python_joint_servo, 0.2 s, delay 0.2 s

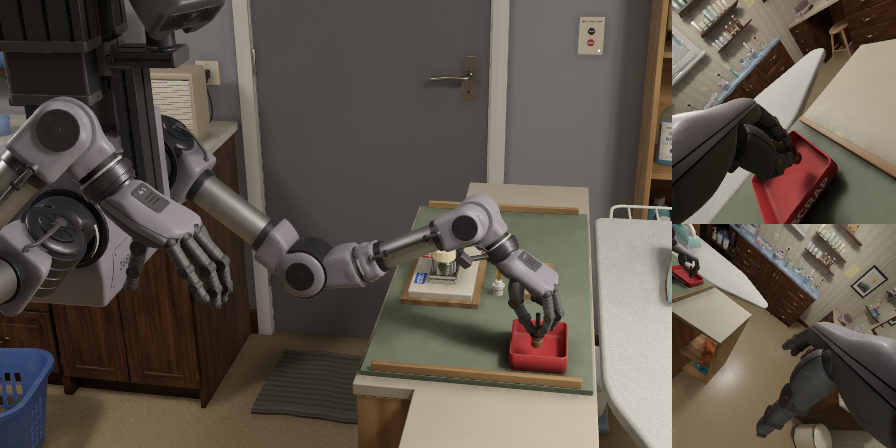R joints 50 96 120 -79 98 -150, 305 -370 416, 0 0 -100, 100 0 0, 96, tips 15 -12 123, 26 105 124, 5 106 125, -16 106 122, -40 102 103. L joints 48 -6 68 8 -75 -18, 725 182 82, 10 -1 -100, -93 36 -10, 4, tips 15 -39 122, 22 -60 124, 5 -57 123, -12 -43 55, -28 -40 51. Torso joints 674. Base. Camera 728 -1313 927, -21 89 -40, 98 21 -4
right.servo_j([0.871, 1.672, 2.090, -1.371, 1.716, -2.620])
right.gripper.move(0.096)
right.move_thumb(0.015, -0.012, 0.123)
right.move_index(0.026, 0.105, 0.124)
right.move_middle(0.005, 0.106, 0.125)
right.move_ring(-0.016, 0.106, 0.122)
right.move_little(-0.040, 0.102, 0.103)
left.servo_j([0.841, -0.099, 1.180, 0.133, -1.308, -0.310])
left.gripper.move(0.004)
left.move_thumb(0.015, -0.039, 0.122)
left.move_index(0.022, -0.060, 0.124)
left.move_middle(0.005, -0.057, 0.123)
left.move_ring(-0.012, -0.043, 0.055)
left.move_little(-0.028, -0.040, 0.051)
torso.move(0.674)
base.move(0.000, 0.000, 0.000)

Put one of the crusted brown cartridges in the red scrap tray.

right.servo_j([0.869, 1.674, 2.090, -1.370, 1.714, -2.620])
left.servo_j([0.804, -0.095, 1.151, 0.140, -1.234, -0.328])
left.gripper.move(0.000)
left.move_thumb(0.018, -0.059, 0.113)
left.move_index(0.021, -0.047, 0.119)
left.move_middle(0.005, -0.047, 0.118)
left.move_ring(-0.012, -0.043, 0.056)
left.move_little(-0.028, -0.040, 0.050)
